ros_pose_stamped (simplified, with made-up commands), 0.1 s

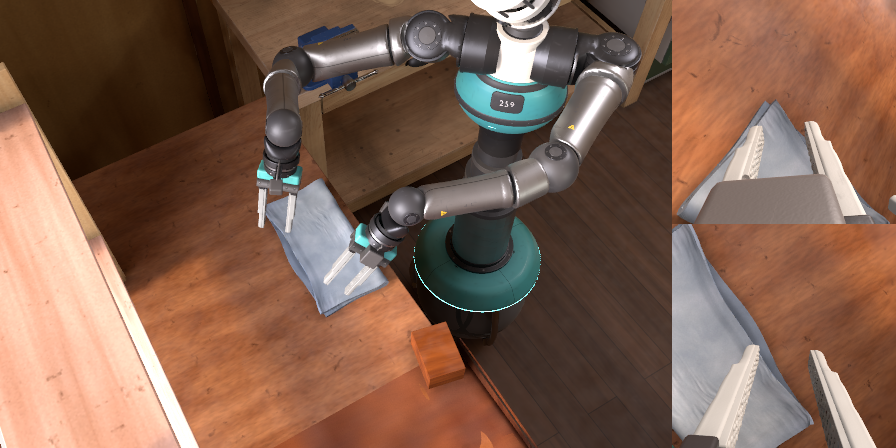R 428 -402 99, 32 -8 -94, 10 -99 12, 44. L 521 -243 81, 36 -49 -79, -1 -85 52, 36. Camera 1193 5 1350, -52 -19 -83, -27 96 -5
right_pose: {position: {x: 0.4279, y: -0.4022, z: 0.0985}, orientation: {x: 0.984, y: 0.059, z: 0.158, w: 0.052}}
right_gripper: {position: 0.0436}
left_pose: {position: {x: 0.5205, y: -0.2431, z: 0.0807}, orientation: {x: 0.946, y: 0.047, z: 0.178, w: 0.267}}
left_gripper: {position: 0.0362}

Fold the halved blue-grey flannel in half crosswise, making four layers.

right_pose: {position: {x: 0.4516, y: -0.3744, z: 0.0997}, orientation: {x: 0.989, y: -0.014, z: 0.133, w: 0.056}}
left_pose: {position: {x: 0.5114, y: -0.2291, z: 0.0829}, orientation: {x: 0.952, y: -0.026, z: 0.191, w: 0.237}}
